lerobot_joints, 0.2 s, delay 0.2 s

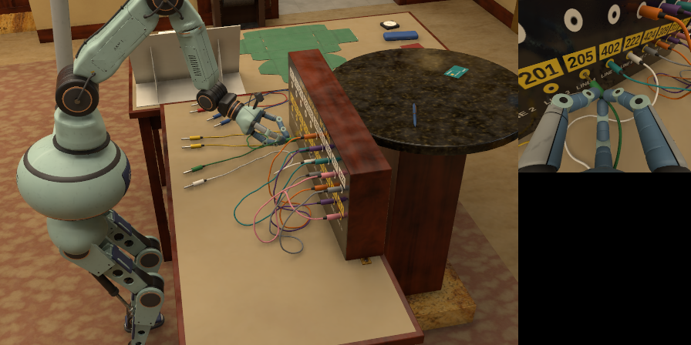R joints -2 34 127 -137 59 -70, 541 -124 104, 73 -56 -39, -68 -59 -44, 6, tips 0 -16 148, 8 1 145, -9 1 145. Torso joints 278. Base. Camera 234 -1628 1085, 12 80 -58, 98 -18 -4
{"j1.pos": -2.3, "j2.pos": 34.4, "j3.pos": 126.9, "j4.pos": -136.7, "j5.pos": 58.7, "j6.pos": -70.1, "grip.pos": 4, "thumb_x.pos": 0.0, "thumb_y.pos": -16.5, "thumb_z.pos": 147.7, "index_x.pos": 8.0, "index_y.pos": 1.3, "index_z.pos": 144.6, "middle_x.pos": -8.9, "middle_y.pos": 1.2, "middle_z.pos": 144.8, "t1.pos": 278.0, "forward.pos": 0.0, "left.pos": 0.0, "turn_left.pos": 0.0}

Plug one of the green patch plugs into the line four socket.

{"j1.pos": -2.4, "j2.pos": 35.6, "j3.pos": 122.3, "j4.pos": -135.0, "j5.pos": 56.3, "j6.pos": -73.0, "grip.pos": 2, "thumb_x.pos": 0.0, "thumb_y.pos": -14.8, "thumb_z.pos": 146.7, "index_x.pos": -7.6, "index_y.pos": -1.4, "index_z.pos": 136.1, "middle_x.pos": 6.5, "middle_y.pos": -2.2, "middle_z.pos": 136.2, "t1.pos": 278.0, "forward.pos": 0.0, "left.pos": -0.2, "turn_left.pos": 0.0}
